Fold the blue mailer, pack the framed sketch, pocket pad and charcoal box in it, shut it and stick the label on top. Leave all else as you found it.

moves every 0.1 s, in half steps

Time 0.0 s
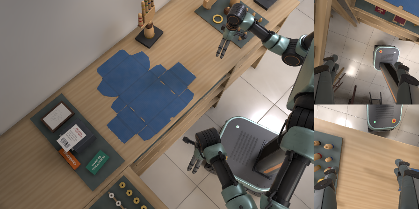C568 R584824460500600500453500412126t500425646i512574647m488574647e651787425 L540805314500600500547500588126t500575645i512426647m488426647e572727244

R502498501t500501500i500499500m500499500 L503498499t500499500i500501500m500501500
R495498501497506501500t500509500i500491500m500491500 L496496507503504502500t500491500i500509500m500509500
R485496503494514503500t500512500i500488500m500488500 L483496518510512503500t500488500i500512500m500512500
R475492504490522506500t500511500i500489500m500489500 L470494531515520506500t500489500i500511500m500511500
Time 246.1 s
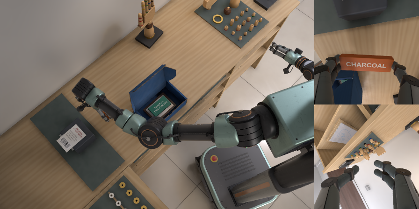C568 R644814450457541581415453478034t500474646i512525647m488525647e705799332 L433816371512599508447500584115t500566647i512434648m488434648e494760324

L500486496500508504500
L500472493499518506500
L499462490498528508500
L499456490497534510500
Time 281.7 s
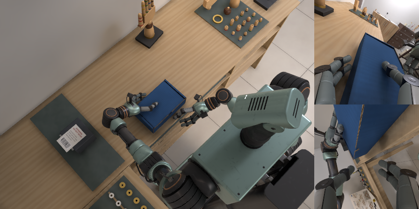C568 R523833361416545468549587493055t500463646i512535647m488535647e625791322 L486835387572544554569460440070t500544645i512457647m488457647e494789297

R544482524501500498500 L485482491503502506500t500496500
R564474538 L480470491503500506500t500496500
R568474547 L481462493501500505500t500500501
R564476552 L481460493t500502500
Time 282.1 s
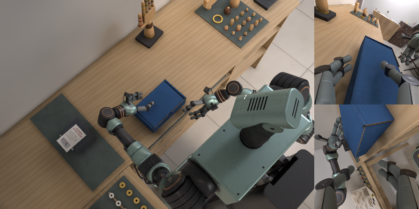C568 R536828370417546468550586493055t500463646i512535647m488535647e642788335 L482829385570546554571464439067t500541646i512457647m488457647e493789295

R563476554 L480458495501500503500t500503500
R545478554502502501500t500505500i500495500m500495500 L476466490504500505500t500491500i500508500m500508500
R513480552503502502500 L470478480511502509500t500488500i500512500m500512500
R490480557506504501500t500505500i500495500m500495500 L460488465516506516500t500488500i500512500m500512500
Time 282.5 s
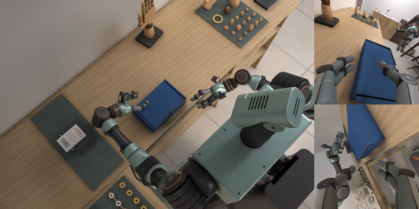C568 R543824382416546470550587494048t500467646i512532647m488532647e655779354 L476823383568547556572471437052t500534646i512465647m488465647e491789293

R478474568508504502500t500505500i500495500m500495500 L449490453520510521500t500488500i500512500m500512500
R475470581510504503500t500505500i500495500m500495500 L442486449522510525500t500495500i500506500m500507500
R476470584510504503500t500506498i500495499m500495499 L443486450522510525500t500495500i500506500m500506500
R477468586510504503500t500503500i500497500m500497500 L443486448521510527500i500502499m500502499
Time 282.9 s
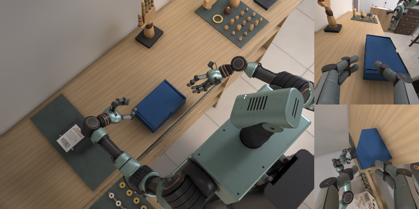C568 R538818400415546475548588498036t500473645i512527646m488527646e652779366 L463821372564550559570495429035t500526646i512474647m488474647e484790284

R479468583508504502500t500506499i500496499m500496499 L443486448521510527500t500492498i500506499m500505499
R481470575509504501500t500499500i500501500m500501500 L443484448522510525500t500498499i500502499m500502499
R484476563509504501500t500499500i500501500m500501500 L441484447524510526500t500494498i500505499m500505499
R490484541 L440486448523510528500t500503501i500500501m500500501
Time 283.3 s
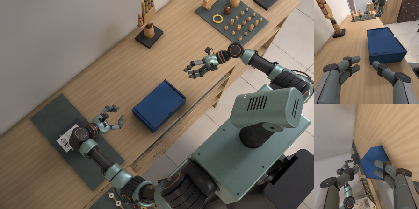C568 R534813414414546479547588502035t500474645i512526646m488526646e646779376 L452818363559552562564517425027t500521644i512477646m488477646e477788273

R497490517 L441486447521510527500i500500501
L441486447521510527500
L444486446521508527500
L444484446521508527500
